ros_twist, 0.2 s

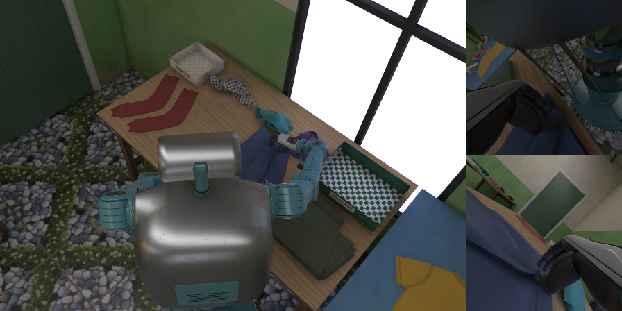R 563 -329 40, 33 37 -87, 57 66 50, 17, tips 15 31 124, 21 63 125, 4 63 125. L 205 -127 36, 17 17 -97, 70 67 24, 16, tips 15 -32 125, 21 -62 125, 4 -62 125. Base. Camera -522 -8 1538, 57 -7 -82, -8 -100 3

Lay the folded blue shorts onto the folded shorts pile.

right_twist: {linear: {x: -0.007, y: -0.005, z: 0.009}, angular: {x: 0.00, y: 0.00, z: 0.00}}
right_gripper: {position: 0.024}
right_thumb: {thumb_x: 0.000, thumb_y: -0.012, thumb_z: -0.001}
right_index: {index_x: 0.000, index_y: 0.012, index_z: 0.000}
right_middle: {middle_x: 0.000, middle_y: 0.016, middle_z: 0.000}
left_twist: {linear: {x: -0.005, y: -0.004, z: 0.003}, angular: {x: 0.00, y: 0.00, z: 0.00}}
left_gripper: {position: 0.023}
left_thumb: {thumb_x: 0.000, thumb_y: 0.012, thumb_z: 0.000}
left_index: {index_x: 0.000, index_y: -0.015, index_z: 0.000}
left_middle: {middle_x: 0.000, middle_y: -0.015, middle_z: 0.000}
cmd_vel: {linear: {x: 0.000, y: 0.000}, angular: {z: 0.00}}
